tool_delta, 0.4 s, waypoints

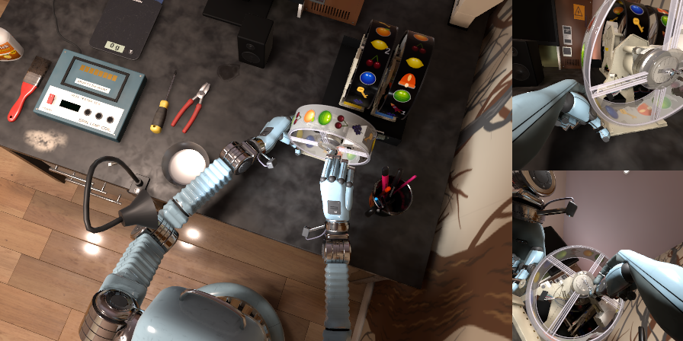R 208 1242 369, 28 41 87, -23 -85 48, 0, tips 17 74 127, 17 106 127, 6 68 81, -10 63 71, -21 61 62. L 132 1363 468, 64 73 -26, -37 -1 -93, 35, tips 17 -48 128, 17 -130 127, 7 -69 67, -10 -64 58, -22 -63 51. Camera 1381, 0 96 26, 100 0 0

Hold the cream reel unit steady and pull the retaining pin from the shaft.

R504501507502491500500t499500500i500499500m500500500r500499500l501500499 L496500501501499501485t496489500i501513500m500500500r500500500l500501500
